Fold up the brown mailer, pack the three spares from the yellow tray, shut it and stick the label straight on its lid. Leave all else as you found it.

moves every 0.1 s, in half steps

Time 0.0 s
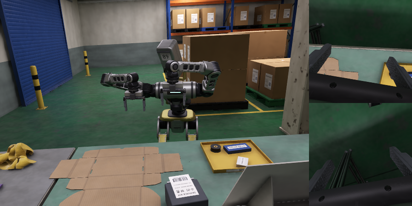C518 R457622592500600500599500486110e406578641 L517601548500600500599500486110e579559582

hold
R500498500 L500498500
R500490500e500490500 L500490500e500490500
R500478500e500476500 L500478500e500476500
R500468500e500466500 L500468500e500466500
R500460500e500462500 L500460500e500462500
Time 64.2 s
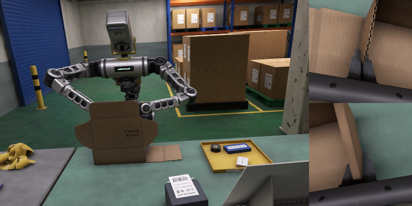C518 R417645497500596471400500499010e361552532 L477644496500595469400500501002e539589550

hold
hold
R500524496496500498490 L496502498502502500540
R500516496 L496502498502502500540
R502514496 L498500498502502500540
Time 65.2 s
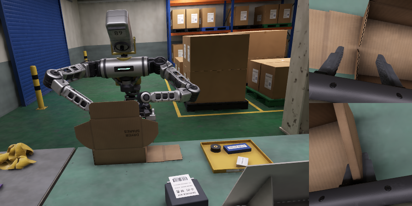C518 R417645497501596471400500499009e361553533 L478629501498595468400500506065e544584551

L574464503490546508500
L596498489486562510500
L602516485484564510500
L596516485484562510500e565450583
L590514487486558508500
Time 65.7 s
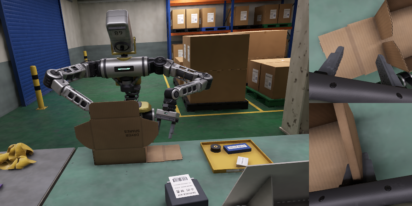C518 R417645497500596471400500498009e361553533 L502626500472589464417496555065e566572572

L586512487486554508500
L582512489486552508500
L580512489486552508500
L582514491486554508500
L566510495488544506500
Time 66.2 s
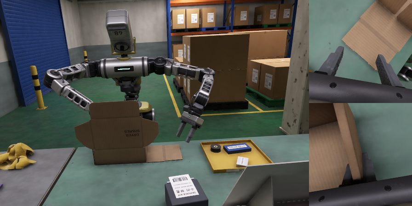C518 R418645497501596471400500498009e361553533 L526629497450582473453501588065e570569580

L532504498494524504500
hold
hold
L498502498
hold
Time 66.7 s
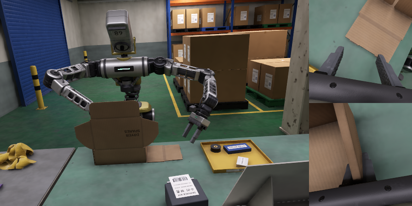C518 R418645497501596471400500498009e361553533 L530630497446580476462503593065e570569580

L500510500
R500514496494500494500 L500526502500502500500
R500514496494500490500 L498540504498504500500
R498514496494502488500 L498542502498504500500
R498514496496502488500 L496540502500504500500
